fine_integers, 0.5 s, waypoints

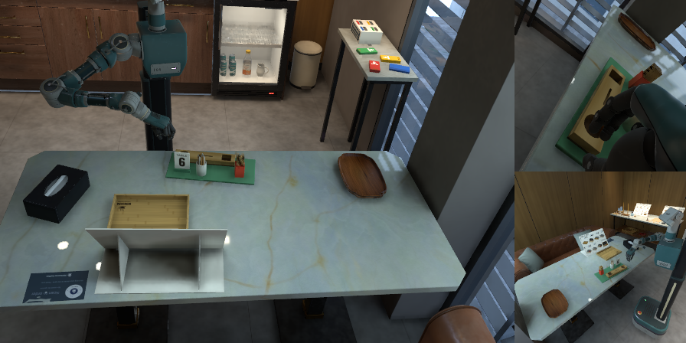R 378 -47 869, 4 15 -99, 25 96 16, 22, tips 15 28 124, 24 65 125, 6 65 125, -10 40 66, -21 39 60. Base. Camera 2024 -312 2065, -71 31 -64, 33 94 9
37824,-4653,86930,3945,30853,2441,2213,1516,2787,12438,2388,6494,12507,579,6505,12510,-1013,4038,6585,-2108,3931,5971,0,0,0

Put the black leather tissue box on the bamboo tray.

37852,-4632,86920,3944,30858,2434,2205,1470,2729,12421,2389,6457,12509,575,6483,12485,-1020,4029,6563,-2076,3936,5981,-750,-1559,0
